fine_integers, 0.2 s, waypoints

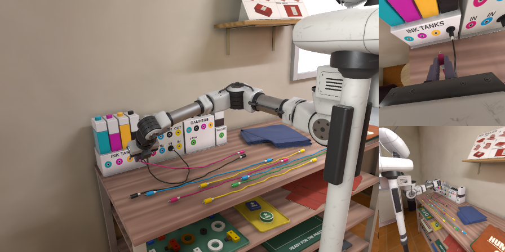R 775 415 92, 67 1 -74, 3 -100 1, 13. Base. Camera -196 701 532, 84 -45 -31, -49 -87 -6
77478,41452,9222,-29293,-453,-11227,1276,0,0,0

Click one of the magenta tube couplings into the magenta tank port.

79440,46059,8017,-29496,279,-11399,17,-19,-10,-3
